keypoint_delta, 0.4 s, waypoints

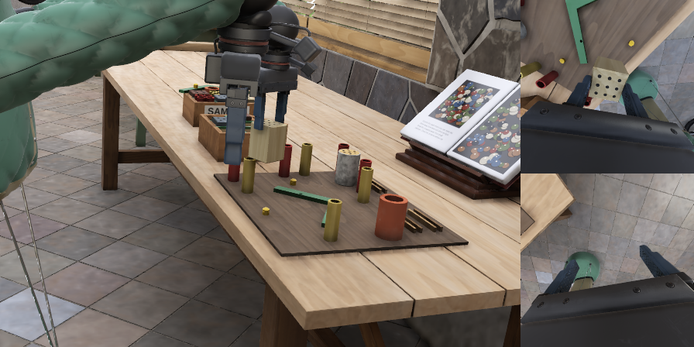R -12 234 868, 0 100 0, -1 0 -100, 110. L 50 341 1456, 0 100 0, -69 0 -72, 56. Camera 1310, 3 30 95, 100 -9 0

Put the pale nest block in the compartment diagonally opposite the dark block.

R500500501500500499500500499 L460500650497501519501500484
